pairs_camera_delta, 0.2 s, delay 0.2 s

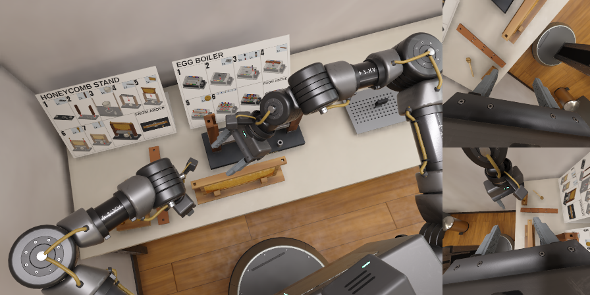R 7 25 856, -58 54 61, -45 -84 31, 70. L -114 150 964, 5 32 95, 67 69 -27, 74. Base. Camera 1284, -5 -32 -95

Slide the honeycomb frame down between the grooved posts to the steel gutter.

R: position x=+5 y=+0 z=-2 rotation rx=+0.0 ry=-0.2 rz=+0.0 | L: position x=+5 y=-1 z=-3 rotation rx=-0.1 ry=-0.1 rz=+0.1 | base forward=+0 left=+0 turn_left=-10.1
